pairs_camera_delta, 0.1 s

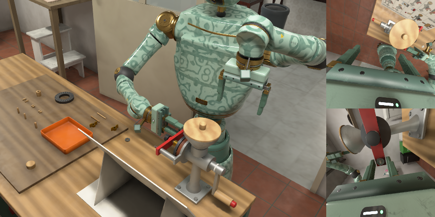R 59 81 1147, 75 41 -52, -4 82 57, 31. L 219 -15 912, -4 82 57, -85 -33 41, 110. Base. Camera 879, 4 -82 -57

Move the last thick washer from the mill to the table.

R: position x=+0 y=-1 z=+0 grip=-31 | L: position x=+0 y=+0 z=+0 | base forward=+0 left=+0 turn_left=+0.0
